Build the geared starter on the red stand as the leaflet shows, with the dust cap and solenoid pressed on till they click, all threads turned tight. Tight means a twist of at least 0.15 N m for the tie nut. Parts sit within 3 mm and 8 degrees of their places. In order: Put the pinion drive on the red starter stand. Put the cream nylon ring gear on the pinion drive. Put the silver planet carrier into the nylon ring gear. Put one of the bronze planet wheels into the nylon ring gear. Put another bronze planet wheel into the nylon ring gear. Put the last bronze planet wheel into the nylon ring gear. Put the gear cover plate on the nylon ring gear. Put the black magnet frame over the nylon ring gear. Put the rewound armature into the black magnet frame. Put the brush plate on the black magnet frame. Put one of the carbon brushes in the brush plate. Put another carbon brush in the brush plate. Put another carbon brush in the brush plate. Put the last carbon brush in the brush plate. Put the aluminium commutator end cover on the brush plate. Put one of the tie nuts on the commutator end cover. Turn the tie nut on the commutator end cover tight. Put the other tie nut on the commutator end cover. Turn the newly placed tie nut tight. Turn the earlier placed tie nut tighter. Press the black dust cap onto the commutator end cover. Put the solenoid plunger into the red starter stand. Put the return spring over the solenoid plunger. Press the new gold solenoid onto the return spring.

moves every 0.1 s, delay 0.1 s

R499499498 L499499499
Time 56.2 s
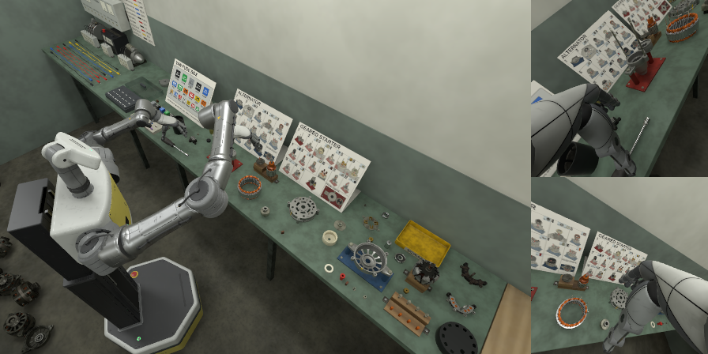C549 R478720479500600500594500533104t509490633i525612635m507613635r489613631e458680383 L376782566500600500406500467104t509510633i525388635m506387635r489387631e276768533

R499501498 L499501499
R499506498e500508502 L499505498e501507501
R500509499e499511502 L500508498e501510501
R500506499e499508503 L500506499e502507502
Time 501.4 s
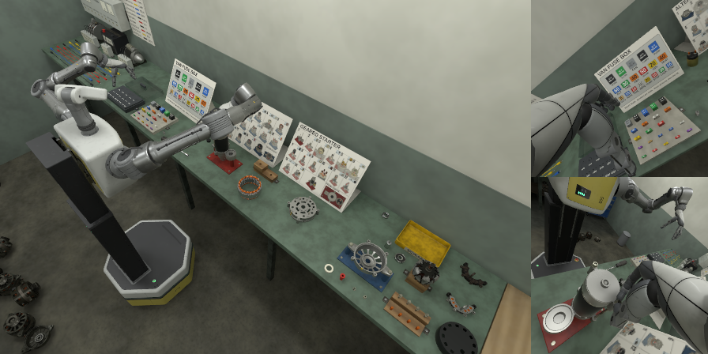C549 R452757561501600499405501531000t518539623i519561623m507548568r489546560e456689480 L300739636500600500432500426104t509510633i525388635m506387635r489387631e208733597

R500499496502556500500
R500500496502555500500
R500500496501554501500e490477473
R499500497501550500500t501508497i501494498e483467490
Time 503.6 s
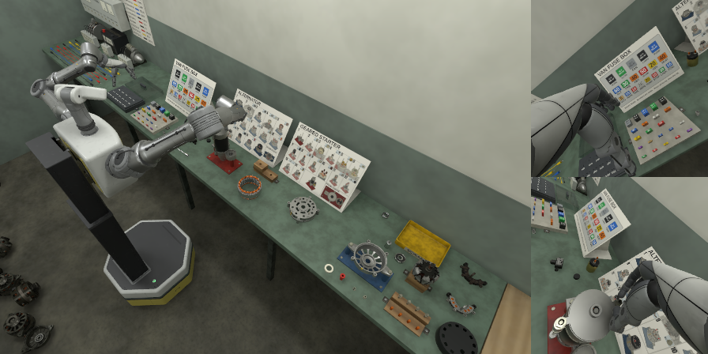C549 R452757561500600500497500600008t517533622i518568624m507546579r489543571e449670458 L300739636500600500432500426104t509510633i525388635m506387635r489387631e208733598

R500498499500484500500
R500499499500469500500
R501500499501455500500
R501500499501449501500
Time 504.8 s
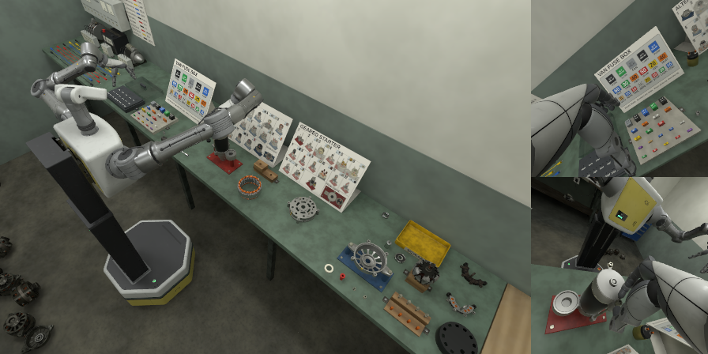C549 R452757561499600502405500469008t517533622i518568624m507547580r489543571e455696491 L300739636500600500432500426104t509510633i525388635m506387635r489387631e208733598

R499499499498447498500e478492536
R498499499499448498500e476479528
R499499498499447499500
R500498498500447498500e480472511
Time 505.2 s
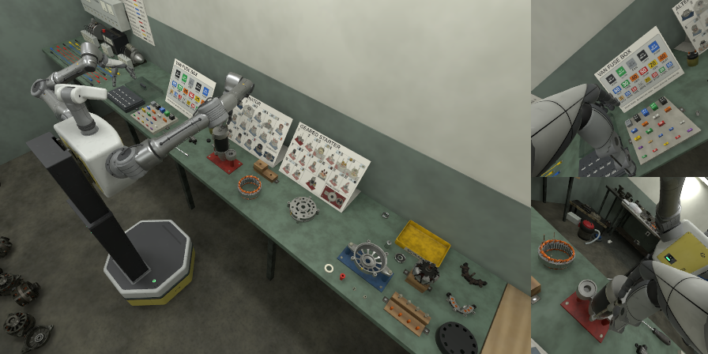C549 R452757561499600501455500410008t517533622i518568624m507547580r489543571e446692504 L300739636500600500432500426104t509510633i525388635m506387635r489387631e208733598

R500498498500447498500e481468504
R500498497500447499500
R500498498500447499500
R501498498500447499500e498478482
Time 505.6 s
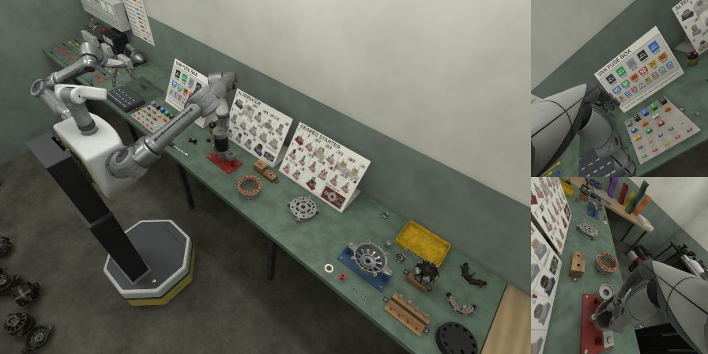C549 R451757561499600500534501406008t517533622i518568624m507547580r489543571e440680504 L299739636500600500432500426104t509510633i525388635m506387635r489387631e208733598

R501499498500447499500
R500498498501448499500
R500498498501448499500
R500499498501447499500
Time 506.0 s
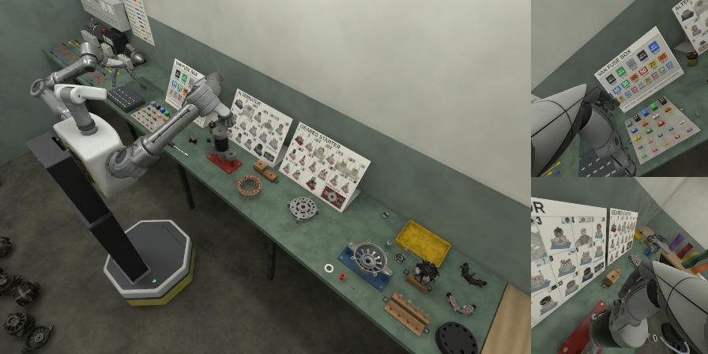C549 R452757561499600500595501468008t517533622i518568624m507547580r489543571e443671489 L300739636500600500432500426104t509510633i525388635m506387635r489387631e208733598

R500499498501447500500
R500498499501447500500
R501499499501450500500
R501499498502468500500
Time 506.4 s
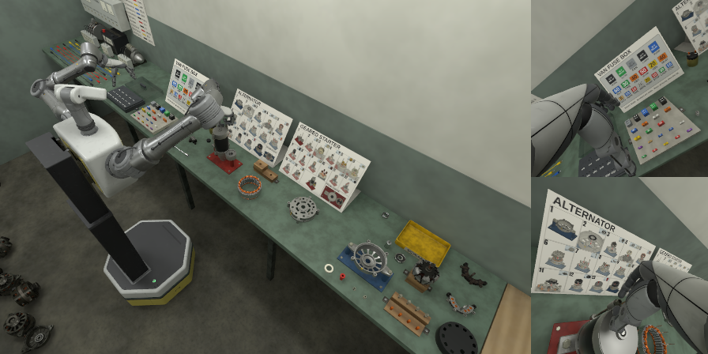C549 R452757561500600499593500537008t517533622i518568624m507547580r489543571e449672473 L300739636500600500432500426104t509510633i525388635m506387635r489387631e208733598

R500499498502488500500
hold
hold
hold
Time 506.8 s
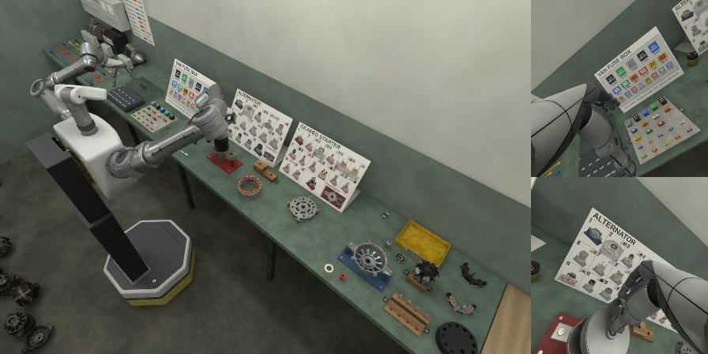C549 R452757561501600500578500562008t517533622i518568624m507547580r489543571e452675465 L300739636500600500432500426104t509510633i525388635m506387635r489387631e208733598

hold
hold
R500499498500500501500t500501501i500498500
Rt501504501i501495500
